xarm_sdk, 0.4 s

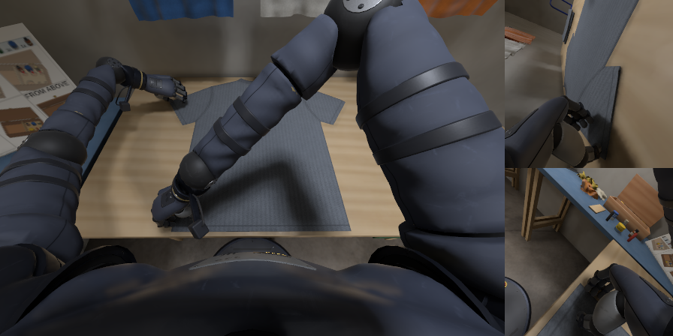R 223 195 823, -4 0 -100, -25 97 1, 36, tips 15 21 124, 21 72 125, 4 72 125, -12 73 122, -28 75 110. L 714 317 822, 50 -5 -86, 2 100 -4, 36, tips 15 -22 124, 21 -72 125, 4 -72 125, -12 -73 122, -28 -75 109. Base. Head 0 60. Camera 117 0 1292, 50 0 -87, 0 -100 0
right.set_servo_cartesian([223.1, 194.9, 822.9, 179.6, -2.1, -165.5])
right.set_gripper_position(316)
right.move_thumb(15.0, 21.3, 123.9)
right.move_index(20.9, 72.0, 125.4)
right.move_middle(4.1, 71.9, 124.9)
right.move_ring(-12.4, 73.2, 121.7)
right.move_little(-27.6, 74.9, 109.6)
left.set_servo_cartesian([713.8, 317.4, 822.1, -177.2, 30.1, -179.9])
left.set_gripper_position(314)
left.move_thumb(15.2, -21.6, 123.9)
left.move_index(20.9, -72.0, 125.4)
left.move_middle(4.1, -72.3, 125.5)
left.move_ring(-12.4, -72.8, 121.6)
left.move_little(-27.5, -74.8, 109.1)
base.move(0.0, 0.0, 0.0)
head.move(0.0, 60.1)

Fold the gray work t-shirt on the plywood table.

right.set_servo_cartesian([222.3, 194.2, 817.9, 179.6, -2.1, -165.5])
right.set_gripper_position(321)
right.move_thumb(15.1, 21.2, 123.8)
right.move_index(20.9, 72.4, 125.6)
right.move_middle(4.1, 72.2, 125.0)
right.move_ring(-12.4, 73.6, 121.7)
right.move_little(-27.5, 74.8, 109.6)
left.set_servo_cartesian([716.9, 317.1, 816.6, -177.3, 30.1, -179.9])
left.set_gripper_position(316)
left.move_thumb(15.3, -21.0, 124.1)
left.move_index(20.9, -72.1, 125.4)
left.move_middle(4.1, -72.1, 125.2)
left.move_ring(-12.4, -72.7, 121.7)
left.move_little(-27.5, -75.0, 109.3)
